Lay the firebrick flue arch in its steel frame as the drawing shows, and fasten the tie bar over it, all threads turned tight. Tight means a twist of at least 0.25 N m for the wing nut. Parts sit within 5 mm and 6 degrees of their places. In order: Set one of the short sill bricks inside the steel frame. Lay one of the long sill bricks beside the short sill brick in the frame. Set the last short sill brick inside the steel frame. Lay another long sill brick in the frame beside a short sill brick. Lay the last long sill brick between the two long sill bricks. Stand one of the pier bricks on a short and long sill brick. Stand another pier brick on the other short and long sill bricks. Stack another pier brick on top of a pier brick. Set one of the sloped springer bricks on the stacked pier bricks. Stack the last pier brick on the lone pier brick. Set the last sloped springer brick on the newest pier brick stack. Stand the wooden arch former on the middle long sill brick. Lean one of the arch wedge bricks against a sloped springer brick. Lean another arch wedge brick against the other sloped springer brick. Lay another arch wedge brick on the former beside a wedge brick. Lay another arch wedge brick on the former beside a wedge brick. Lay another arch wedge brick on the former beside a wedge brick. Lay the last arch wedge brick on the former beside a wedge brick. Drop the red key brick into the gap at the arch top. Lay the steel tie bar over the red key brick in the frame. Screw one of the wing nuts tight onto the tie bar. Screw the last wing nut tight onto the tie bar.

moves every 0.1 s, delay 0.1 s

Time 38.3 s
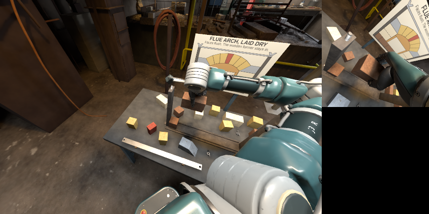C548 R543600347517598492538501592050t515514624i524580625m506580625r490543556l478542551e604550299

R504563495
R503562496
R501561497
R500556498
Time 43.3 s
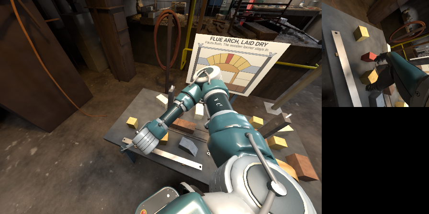C548 R487637316530595510467500594082t515498625i524595626m507595626r490540566l479539559e545560336

R464508478501483498500e459507499
R473505484501489499500e471505498
R486503491e484502498
R496501496e496499500
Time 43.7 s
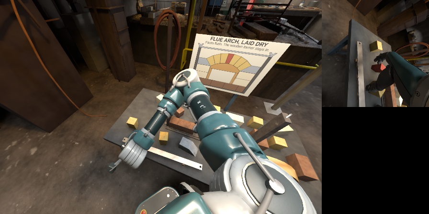C548 R474640309530594518446501584082t515498625i524595626m507595626r490540566l479539559e527563336

R500500499500500501500e502500500
hold
hold
hold
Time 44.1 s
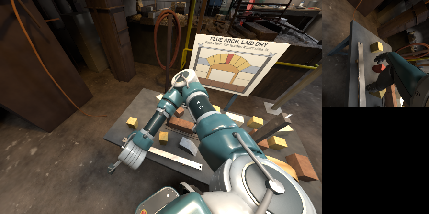C548 R473640309529594518446501584082t515498625i524595626m507595626r490540566l479539559e525564336

hold
hold
R499500499
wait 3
B501500497
B502501490
B505502479
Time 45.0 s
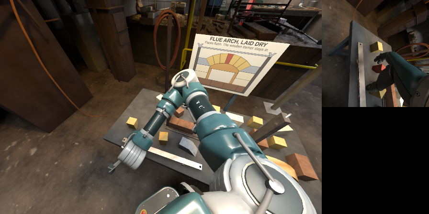C548 R473640309529594518446501584082t515498625i524595626m507595626r490540566l479539559e525564336

B507502468
B510502458
B512502449
B514503440
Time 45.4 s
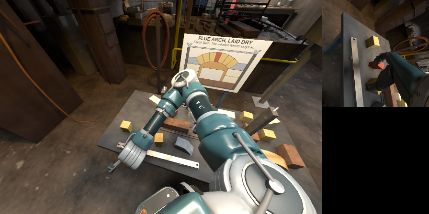C548 R473640309529594518446501584082t515498625i524595626m507595626r490540566l479539559e523564336

B515504433
B516504428
B518503424
B519503421
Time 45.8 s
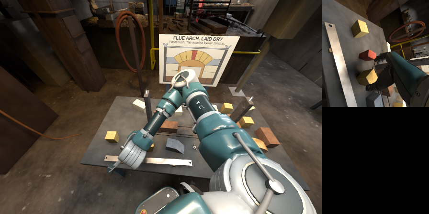C548 R473640309529594518446501584082t515498625i524595626m507595626r490540566l479539559e523564336

R500500500 B519504419
B518504420
B518504422
B517503425
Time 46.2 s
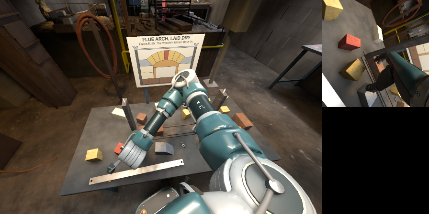C548 R473640309529594518446501584082t515498625i524595626m507595626r490540566l479539559e523563336

B516503430
B514503436
B513503444
B511503452
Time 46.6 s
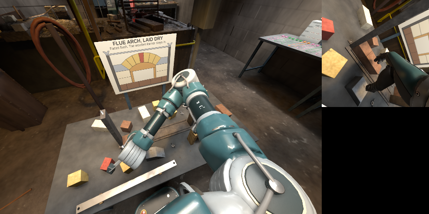C548 R473640309529594518446501584082t515498625i524595626m507595626r490540566l479539559e523563336

B509502462
B506502472
B504501484
B501500494
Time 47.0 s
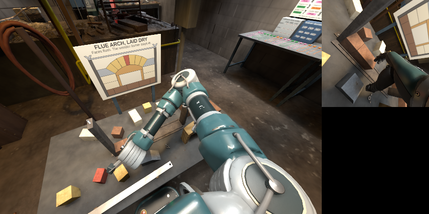C548 R473640309529594518446501584082t515498625i524595626m507595626r490540566l479539559e525563336

hold
hold
hold
hold
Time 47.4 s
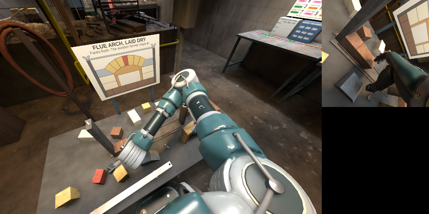C548 R473640309529594518446501584082t515498625i524595626m507595626r490540566l479539559e525564336

R492499506501496499500
R483498513501491499500
R474498521502485498500
R469499529503480497500e499479501
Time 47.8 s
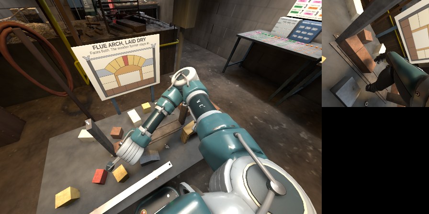C548 R468640313529593521439501579082t515498625i524595626m507595626r490540566l479539559e525562336

R464498533504474496500e500476501
R461497534505470497500e500478500
R456499530505468497500
R452504524505469498500
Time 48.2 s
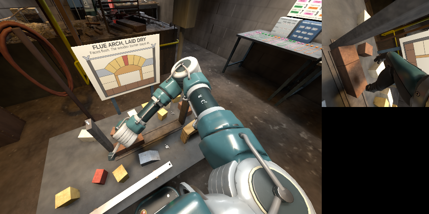C548 R450640330521590539411502545082t515498625i524595626m507595626r490540566l479539559e523551336

R452510517505472499500
R456515511504476500500e479506496
R465518505503482500500e479510496
R476517501503487500500
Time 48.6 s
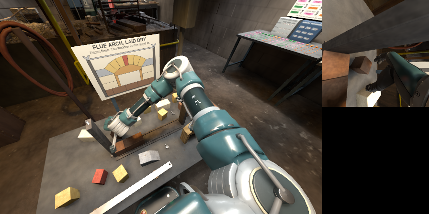C548 R433644336509587548401502514082t515498625i524595626m507595626r490540566l479539559e517551335

R489511499501493501500
hold
hold
hold
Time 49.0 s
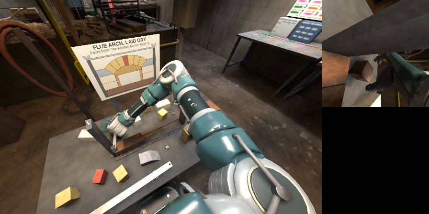C548 R428648336504587550400501506082t515498625i524595626m507595626r490540566l479539559e513555334

R499508498t500502500i500499500m500498500
R498517499t500504500i500496500m500495500
R499520498
R499518499501500500500t500504500i500496500m500495500e504523499
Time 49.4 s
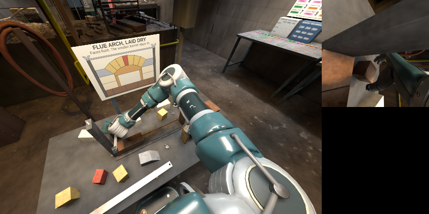C548 R428653336504587550400501506076t515501625i524592626m507592626r490540566l479539559e513558334

R500514498t500504500i500496500m500495500e505521499
R501511499i500496500m500495500
R500506499t500504500i500496500m500495500
R500504499t500504500i500496500m500495500
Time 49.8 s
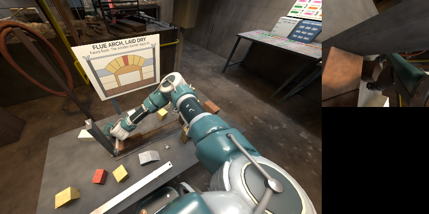C548 R428659336504586550400501506066t515505625i524588626m507586626r490540566l479539559e514566333

Ri500496500m500495500
Rt500504500i500496500m500495500
R500500499i500496500m500495500
Rt500504500i500495500m500500499
Rt500504500i500495500
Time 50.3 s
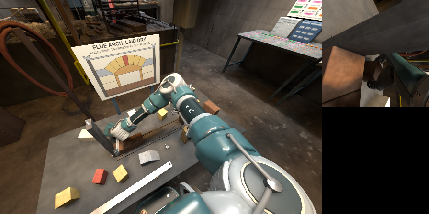C548 R428659336504586550400501506056t515510625i524581626m507580626r490540566l479539559e514566333

Rt500499500i500499500m500501500
Rt501514499i499493499m500492499r500500499l500500499
Rt502529495i499486498m499484497r500500497l500500497
Rt503540489i498480496m499479494
Ri498480496r500500497
R500498499t503540488i498478495m499478493r500500497l501501498
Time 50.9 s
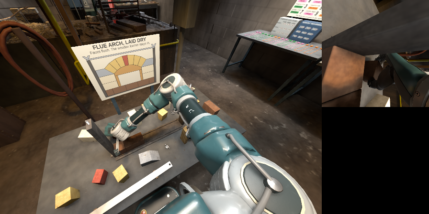C548 R428659336504586550400501506051t515513625i524579625m506579625r490540563l479539557e514567333

R502490499500502500500l501501498
R506480501500504500500r500500497l501501498
R515470503500507500500m500479494l500500498
R526464505500510500500r500501497l500500498e522473507
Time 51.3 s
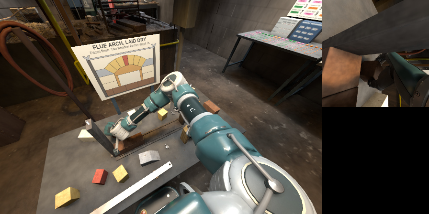C548 R430656336505586550400501509050t515513625i523579625m506579625r490540560l479540555e516564334

R539463507500513500500e531472507
R549466509500516500500l500501498e538476506
R555472509500518499500
R558477508500520499500r499501499e542487500
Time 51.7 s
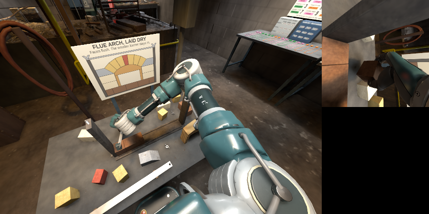C548 R446641340514587548404501527050t515513624i524579625m507579625r490541558l479540552e529554336

R560486507500521499500e543493498
R562492506501521499500e543496496
R563499506501521499500i498479496r500501499l500501499e546506493
R563506507500521499500
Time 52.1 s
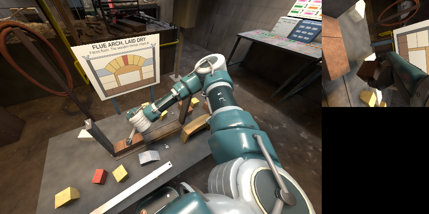C548 R475634343529586541418501557050t515513625i524579625m507579625r490542557l478541551e552551335

R562511510500520499500
R561513512500519499500
R560516514500518500500e550519477
R558518515501517500500e547516476
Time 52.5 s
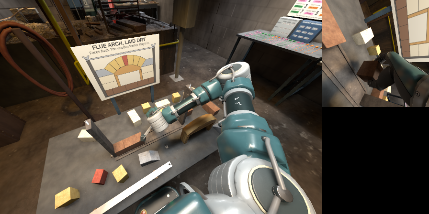C548 R498638347539586532435501576050t515513624i524579625m507579625r490542556l478542551e567555330

R552518515501514499500e535507480
R543517514500510499500
R530515511500507499500
R520513507e513507490
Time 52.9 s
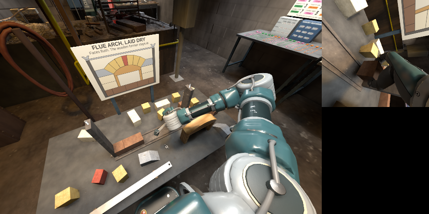C548 R523647353545586523453501588050t515513624i524579625m507579625r490542556l478542551e584560320

R509508502500501500500e508507493
hold
hold
R499498499501500500500
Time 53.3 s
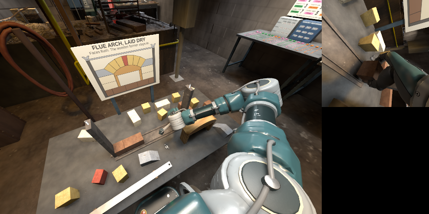C548 R526650355546586522455502589050t515513624i524579625m507579625r490542556l478542551e586562318

hold
hold
R501504500
R503509501499499500500
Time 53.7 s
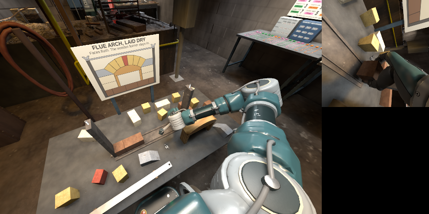C548 R527650355546586522455501589050t515513624i524579625m507579625r490542556l478542551e586562318

R504511501
R504510500
R503508500
R502506500
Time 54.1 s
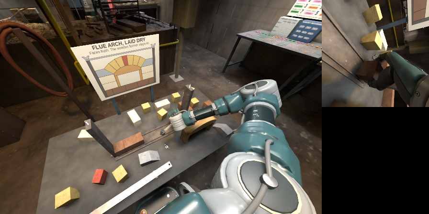C548 R528655355546586522454502589050t515513624i524579625m507579625r490542556l478542551e586563318

R501504500
R500503499
hold
R500500499500500499500
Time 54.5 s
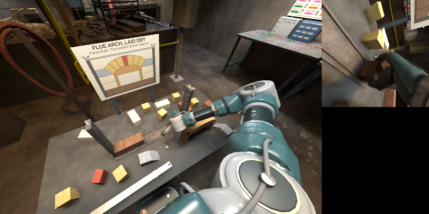C548 R529657356546586522454502589050t515513624i524579625m507579625r490542556l478542551e585564318

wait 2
Rt501521497i499489499m500489498
Rt500501500i500500501m500499500
Rt500499500i500501500m500501500
Rt500499500i500502500m500502500
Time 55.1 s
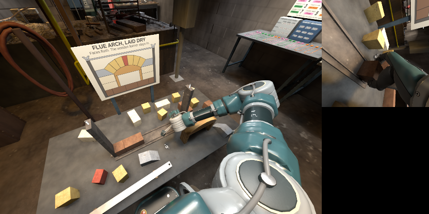C548 R529657356546586522454502589053t515511625i524580626m507580625r490542556l478542551e585564319

Rt500499500m500502500
Rt500498500i500502500m500502500
R500498499t500492500i500508500m500508500r500500503l500499503
R499495498t500489500i500513500m500512500r500499504
R497486498500502501500t500490500i500512500m500512500r500498507l501498506
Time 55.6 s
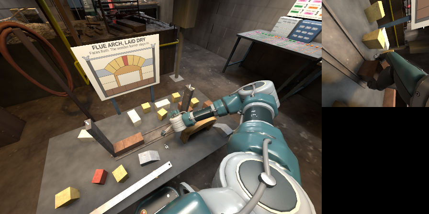C548 R529657356547586522454502589061t515508625i524584626m507584625r490542556l478542551e585564318

R494476497500505502500i500506500m500506500l500499503
R490464496499507502500t500498500r500500504l500500503
R487454496499509503500r500500502l500500502e501484501
R486444497499511503500t500501500r500500502
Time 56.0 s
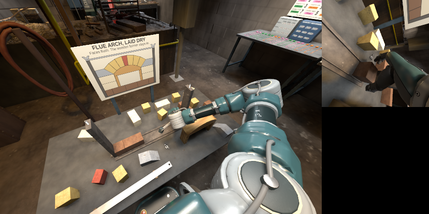C548 R527648355546587519460502591082t515498625i524595626m507595626r490540563l478540556e586562318

R484438499499513504500r500500502
R485435502498515504500l501500501
R486435506498516505500r500500501
R488436513499516505500e489478507
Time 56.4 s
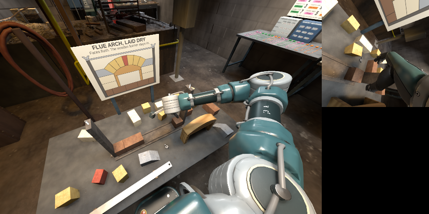C548 R521623355543590509477501597081t515499625i524595626m507595626r490540566l478540558e585554319

R491438520500517505500l500499501
R497441530500518506500
R504449538500519506500
R516461545501520506500
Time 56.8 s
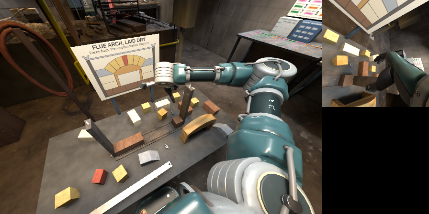C548 R517597364536593498502501600081t515499625i524595626m507595626r490540566l479539559e581546322

R528476548502520506500e501495499
R540495543502520507500e508500495
R549512536503519506500e515507491
R554525526504518505500e518513489
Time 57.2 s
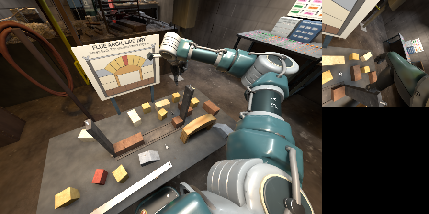C548 R530587385523597489535502594081t515499625i524595626m507595626r490540566l478539559e582544321

R554533517504518505500e521515486
R553538509504517505500e522514484
R552541505504516504500
R551542502504515503500
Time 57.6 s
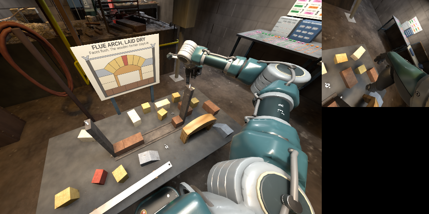C548 R552602392513599489558501582081t515499625i524595626m507595626r490540566l478539559e591550314

R550543500504515503500
R549543498504514503500
R548543497504513503500
R547544495504512503500
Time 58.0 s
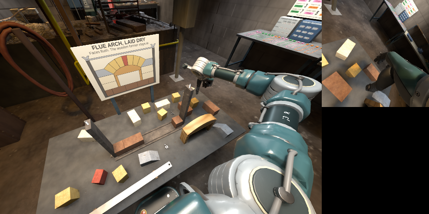C548 R574621392507599492574500567081t515499625i524595626m507595626r490540566l478539559e597554308

R546544494503512502500
R543542494503511502500
R537538495503509502500
R528531495503507501500
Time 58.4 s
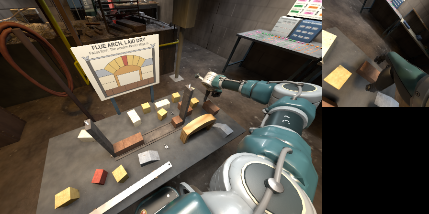C548 R592640390502600496584501554081t515499625i524595626m507595626r490540566l478539559e598558306

R519522496502506500500
R509511497
R502503498501501500500
hold
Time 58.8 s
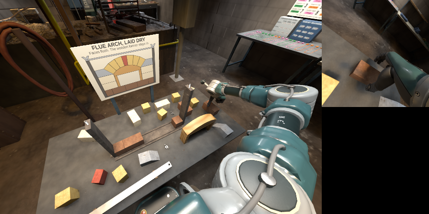C548 R599648389501600498588500548081t515499625i524595626m507595626r490540566l478539559e598559306

R500499498
R500501498t500502500i500499500m500498500
R499508499t500504500i500497500m500495500
R499515499e492503509
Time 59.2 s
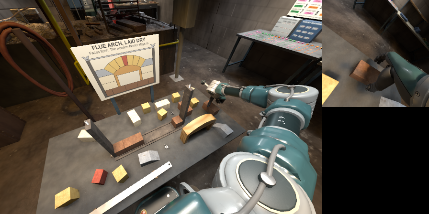C548 R600648389501600498588500548080t515499625i524595626m507594626r490540566l478539559e598559306

R499519498500501500500t500504500i500497500m500495500
R499517498t500503500i500497500m500495500
R500514498t500503500m500495500
R500509499t500503500i500497500m500495500
